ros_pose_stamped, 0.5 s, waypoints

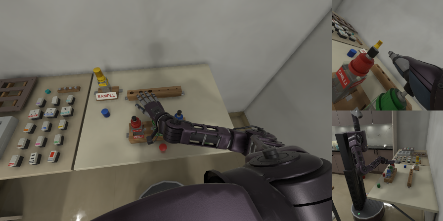R 450 -56 124, 46 11 -88, 86 20 47, 25, tips 46 87 63, 23 122 80, 4 127 88, -15 122 82, -34 103 71. Base. Head -19 58. Camera 116 -24 657, 51 -17 -84, -32 -95 0
pose: {position: {x: 0.4504, y: -0.0556, z: 0.1236}, orientation: {x: 0.601, y: 0.761, z: 0.192, w: 0.150}}
gripper: {position: 0.0249}
thumb: {thumb_x: 0.0463, thumb_y: 0.0871, thumb_z: 0.0626}
index: {index_x: 0.0227, index_y: 0.1219, index_z: 0.0800}
middle: {middle_x: 0.0037, middle_y: 0.1272, middle_z: 0.0880}
ring: {ring_x: -0.0145, ring_y: 0.1219, ring_z: 0.0818}
little: {little_x: -0.0339, little_y: 0.1031, little_z: 0.0714}
base: {forward: 0.0000, left: 0.0000, turn_left: 0.000}
head: {pan: -0.325, tilt: 1.004}

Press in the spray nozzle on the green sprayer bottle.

pose: {position: {x: 0.4509, y: -0.0542, z: 0.1190}, orientation: {x: 0.601, y: 0.762, z: 0.191, w: 0.150}}
gripper: {position: 0.0248}
thumb: {thumb_x: 0.0468, thumb_y: 0.0870, thumb_z: 0.0625}
index: {index_x: 0.0226, index_y: 0.1216, index_z: 0.0806}
middle: {middle_x: 0.0037, middle_y: 0.1295, middle_z: 0.0850}
ring: {ring_x: -0.0146, ring_y: 0.1218, ring_z: 0.0821}
little: {little_x: -0.0339, little_y: 0.1031, little_z: 0.0713}
base: {forward: -0.0001, left: 0.0001, turn_left: 0.000}
head: {pan: -0.323, tilt: 1.005}
